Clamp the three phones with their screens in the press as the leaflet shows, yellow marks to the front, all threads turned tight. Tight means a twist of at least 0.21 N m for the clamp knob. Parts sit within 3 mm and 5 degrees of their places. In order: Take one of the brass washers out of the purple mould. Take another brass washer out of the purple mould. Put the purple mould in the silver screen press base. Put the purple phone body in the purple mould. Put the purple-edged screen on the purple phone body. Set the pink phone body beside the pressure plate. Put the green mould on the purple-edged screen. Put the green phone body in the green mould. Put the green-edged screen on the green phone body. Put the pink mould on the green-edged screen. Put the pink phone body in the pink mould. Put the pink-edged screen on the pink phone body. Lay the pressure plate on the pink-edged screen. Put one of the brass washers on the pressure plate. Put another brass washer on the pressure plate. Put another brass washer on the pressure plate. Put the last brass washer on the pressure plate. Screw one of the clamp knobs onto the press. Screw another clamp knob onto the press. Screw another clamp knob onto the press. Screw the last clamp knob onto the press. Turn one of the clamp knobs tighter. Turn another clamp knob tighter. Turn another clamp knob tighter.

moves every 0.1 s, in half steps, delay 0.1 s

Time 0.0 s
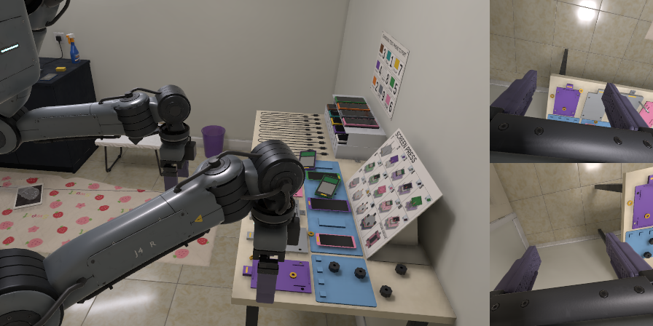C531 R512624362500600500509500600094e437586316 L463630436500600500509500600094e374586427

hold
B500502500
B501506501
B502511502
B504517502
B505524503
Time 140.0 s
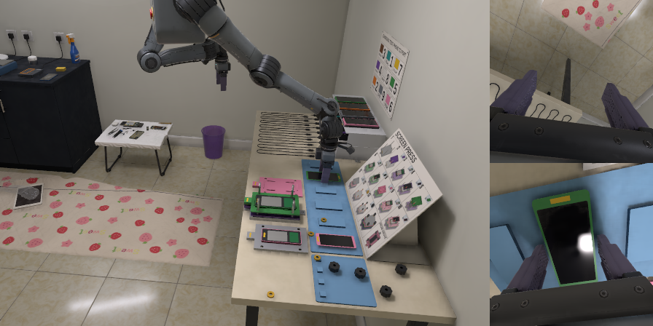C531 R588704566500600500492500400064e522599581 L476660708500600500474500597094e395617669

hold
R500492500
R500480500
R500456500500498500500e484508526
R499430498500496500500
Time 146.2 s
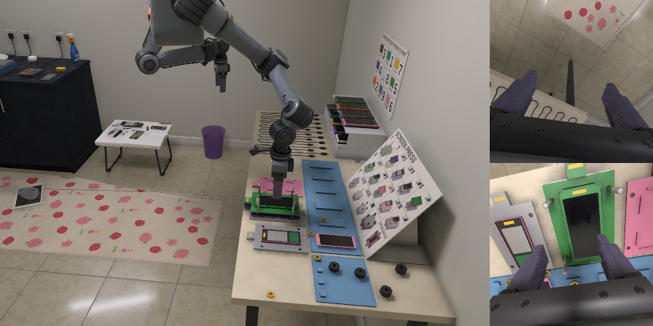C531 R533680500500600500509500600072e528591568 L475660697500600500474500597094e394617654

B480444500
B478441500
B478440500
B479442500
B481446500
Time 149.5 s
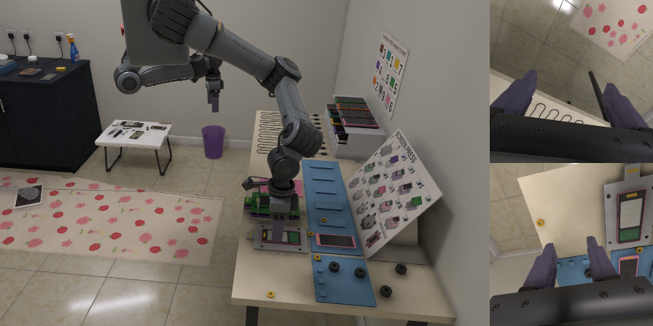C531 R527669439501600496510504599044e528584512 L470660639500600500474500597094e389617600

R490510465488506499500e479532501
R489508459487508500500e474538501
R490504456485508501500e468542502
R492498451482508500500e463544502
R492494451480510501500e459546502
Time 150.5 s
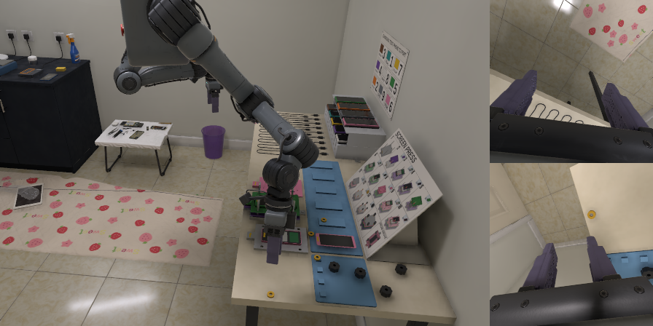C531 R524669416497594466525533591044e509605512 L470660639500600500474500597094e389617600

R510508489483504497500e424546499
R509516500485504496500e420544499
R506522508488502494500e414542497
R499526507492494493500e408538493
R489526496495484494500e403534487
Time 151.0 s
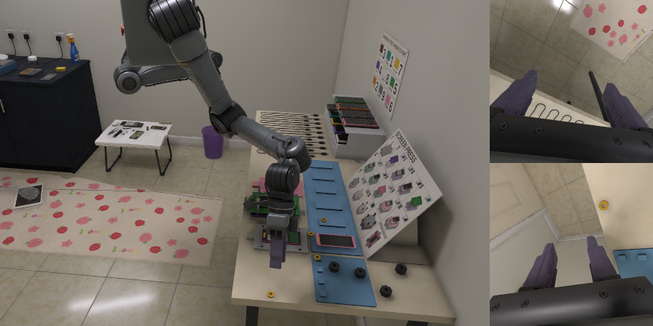C531 R526673414499588452530546584044e484620510 L470660639500600500474500597094e389617600

R480522485499474494500e399530480
R470512479505464497500e396524473
R462504485510456502500e393516467
R475496508516454506500e394508465
R529488555522464500500e420502463
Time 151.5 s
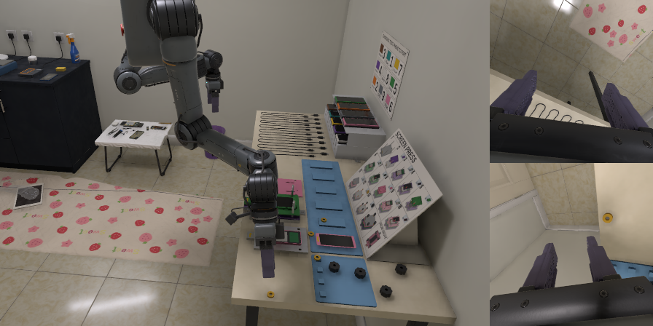C531 R519677412513590458504542591044e455625502 L470660639500600500474500597094e389617600

R599480603523480489500e462500472
R638476638524492482500e496502482
R635476655525500483500e511504486
R611476662527502487500e516502488
R587476667526502490500e514502493
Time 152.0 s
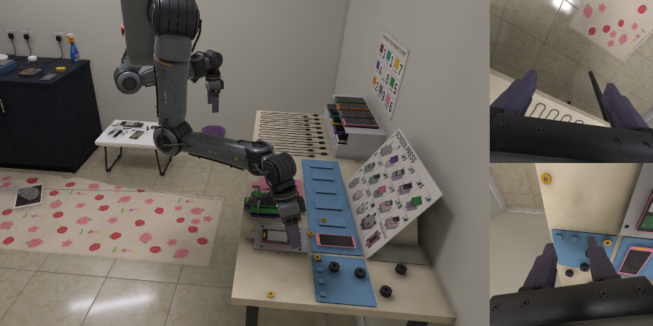C531 R545673445527594481495521598044e451625494 L470660639500600500474500597094e389617600

R564480669524502495500e513502496
R542484671522502500500e513500494
R519486664520502504500e511500495
R500490656517502507500e507500497
R481494649515504508500
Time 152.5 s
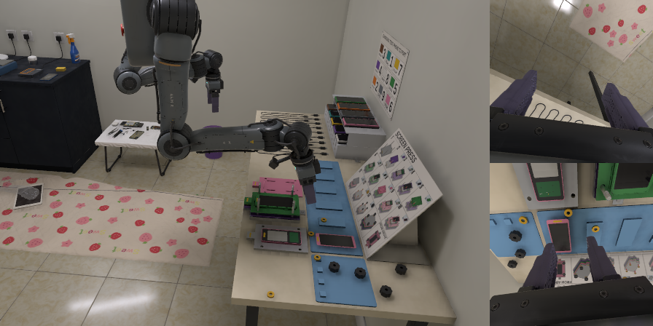C531 R557669491526597499498502600044e453626490 L470660639500600500474500597094e389617600

R466496636511504510500
R454498626510504511500
R447500612508504512500e501500497
R440502598504504513500e497500499
R434504585502504513500e496500497
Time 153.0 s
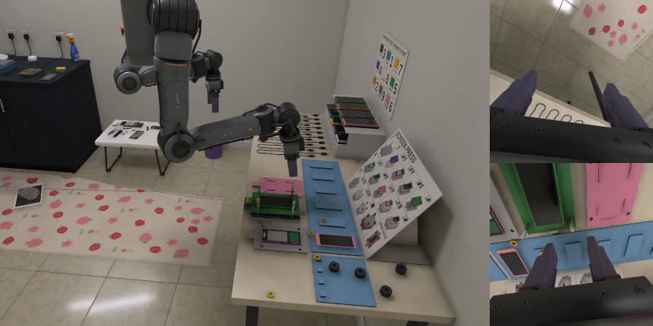C531 R544669526515599506502494600044e454626486 L470660639500600500474500597094e389617600

R434504574501504511500e497500495
R435506563498502510500e497500495
R437506553498502510500
R441504544497504508500
R444504536497504508500
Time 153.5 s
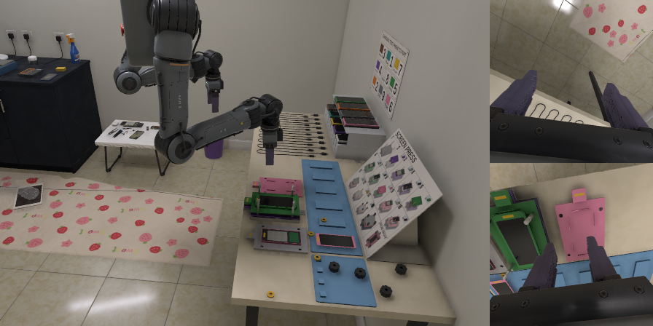C531 R525671544505600504506496600044e454625484 L470660639500600500474500597094e389617600

R450504526496502506500e495498498
R457504521498502505500
R466504517497502504500
R475502512
R484502508499500503500
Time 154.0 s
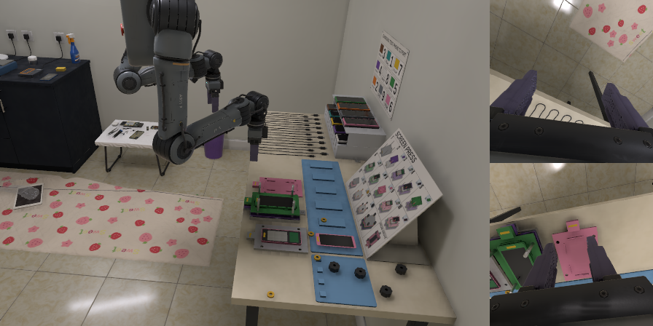C531 R513672550501600500508500600044e453625482 L470660639500600500474500597094e389617600

R490502503
hold
hold
R500500500
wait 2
R502522499
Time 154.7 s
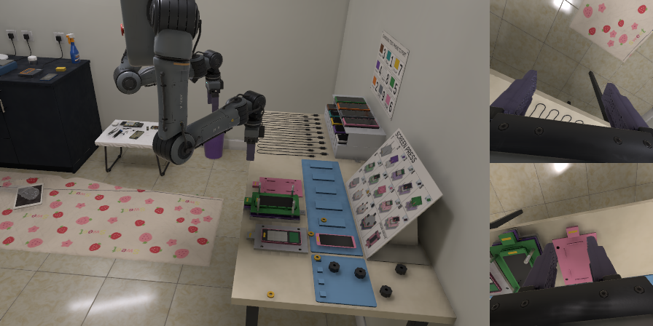C531 R511673551500600500508500600044e453625482 L470660639500600500474500597094e389617599

R502544499
R499552498
R500546500
R502526499
R500508500499500498500
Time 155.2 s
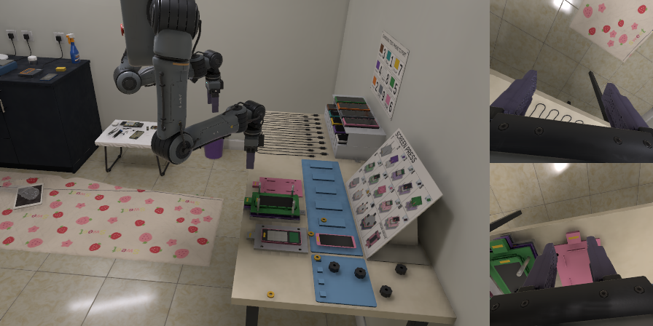C531 R512684551500600500508500600044e451625483 L470660639500600500474500597094e389617600

R500500500
hold
hold
hold
R509524500
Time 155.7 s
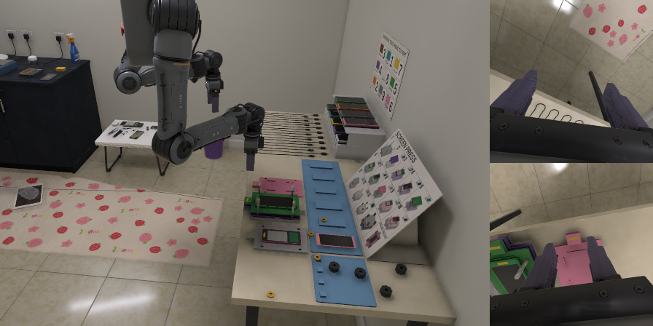C531 R512684551500600500508500600044e452625483 L470660639500600500474500597094e389617600

R518550500501502502500
R522566500
R523572498
R516564497
R506550499
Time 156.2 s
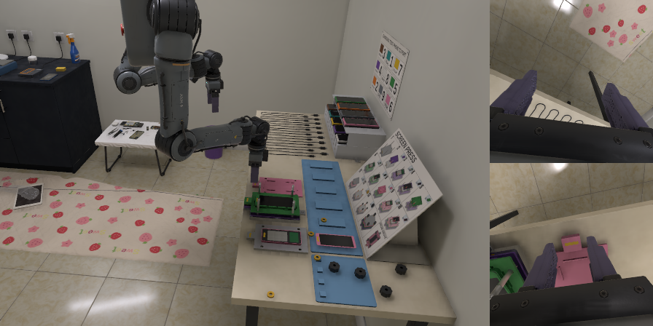C531 R517701550499600500509500600044e454626489 L470660639500600500474500597094e389617600

R503534501
R500520500
R500510500
hold
R500500500
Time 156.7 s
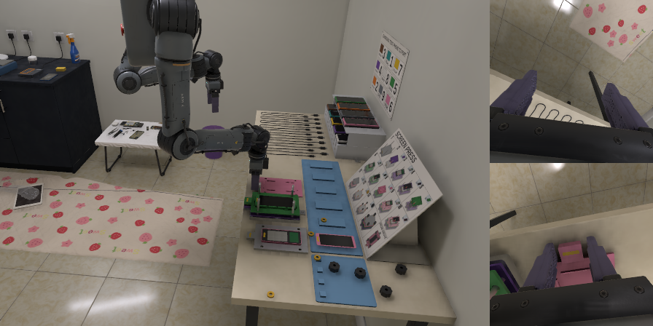C531 R517706551500600500509500600044e454626491 L470660639500600500474500597094e389617600

hold
R499500498500500500477
hold
hold
hold
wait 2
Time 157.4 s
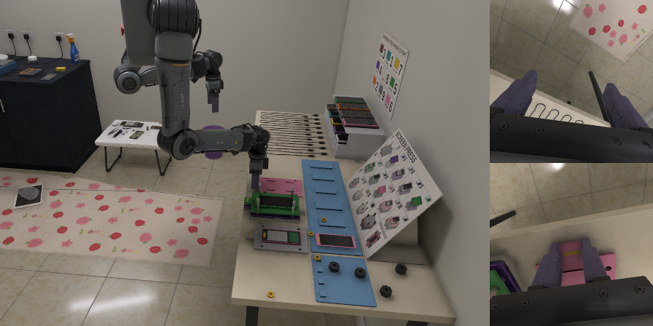C531 R517706550500600500509500600029e454626491 L470660639500600500474500597094e389617599

R500498500
R500492500
R500484500
R501476502
R500476500
R502484499
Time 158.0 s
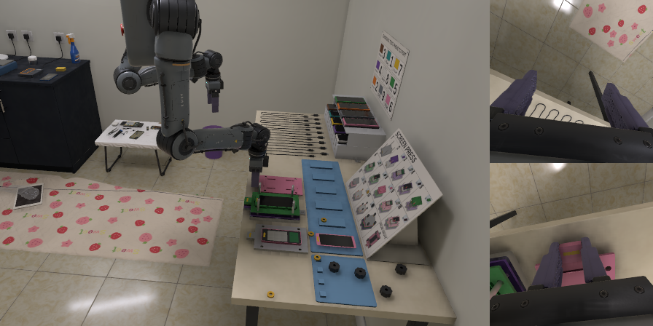C531 R517702551499600500509500600029e453626490 L470660639500600500474500597094e389617599

hold
hold
hold
R500478500
R499452498
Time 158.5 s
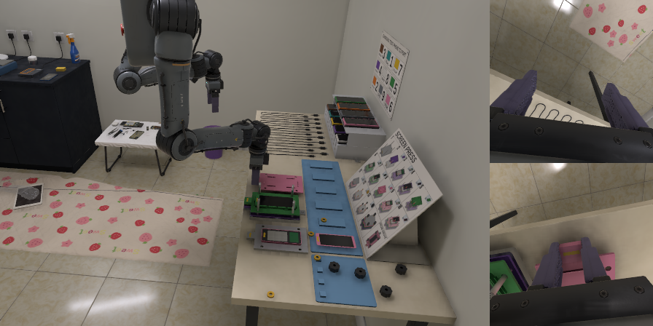C531 R517700550499600500509500600029e453626489 L470660639500600500474500597094e389617599

R499430489
R495418476
R489430450
R483450428
R479474410
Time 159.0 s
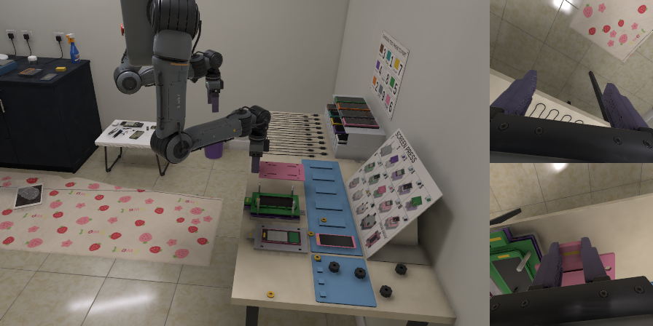C531 R515682543500600501509500600029e446624481 L470660639500600500474500597094e389617599

R479494406
R478502404
R479504410
R483510433
R490516456
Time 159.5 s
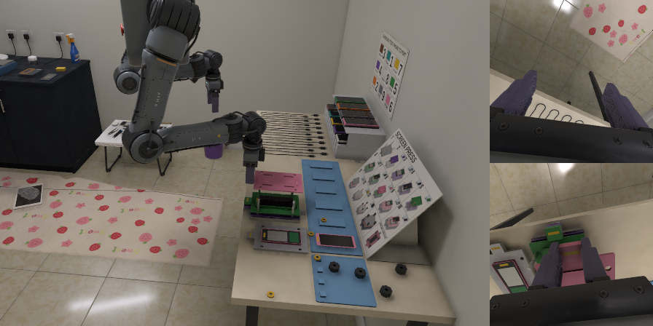C531 R509681518499600501509499600029e428619477 L470660639500600500474500597094e389617599

R497512479499498498500
hold
R502500499499500498500
hold
R500500500
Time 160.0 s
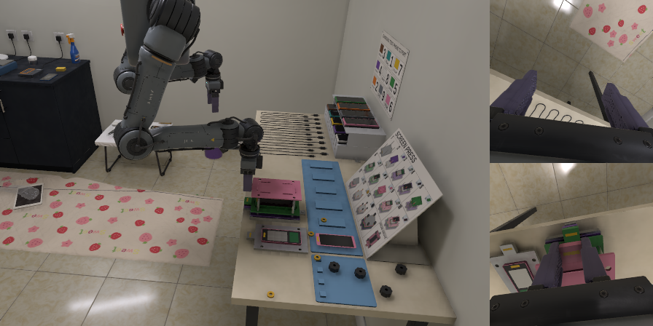C531 R509683514500600500509500600029e426618477 L470660639500600500474500597094e389617599

R500504500
R500508500
R502510499
R502510499499500498500
R500510500
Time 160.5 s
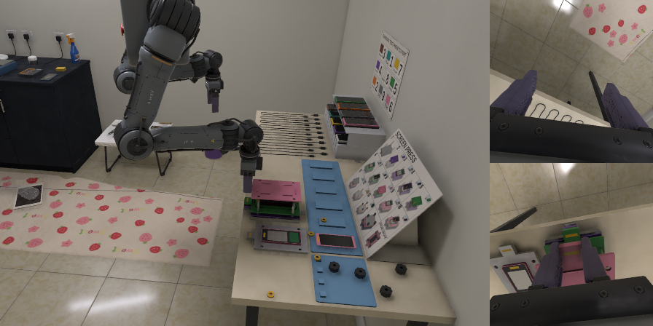C531 R509685514500600500509500600029e427618477 L470660639500600500474500597094e389617600

R500510500
R500510500
R500510500
R500510500
R500510500
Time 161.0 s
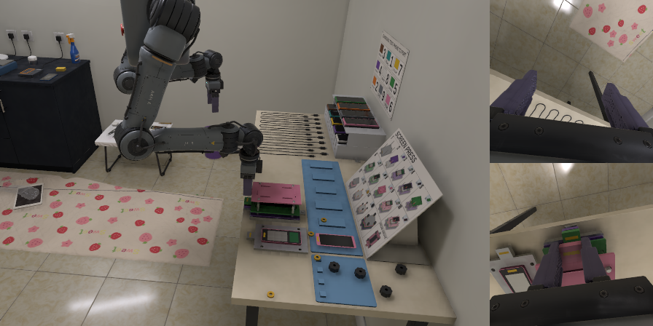C531 R508688514500600500509500600029e427619477 L470660639500600500474500597094e389617600

R500512500
R502512499
R502510499
R500508500
R500506500
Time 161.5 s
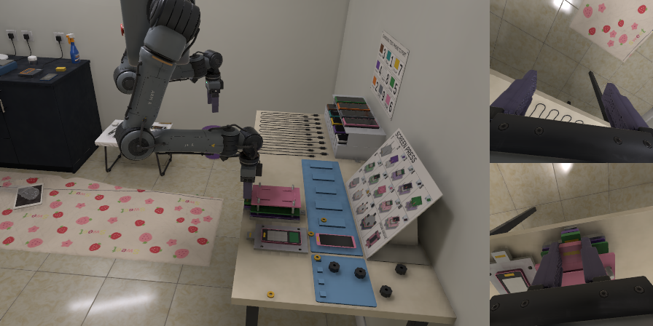C531 R509691514500600500509500600029e427619478 L470660639500600500474500597094e389617600

hold
hold
hold
R500506500
R500514500
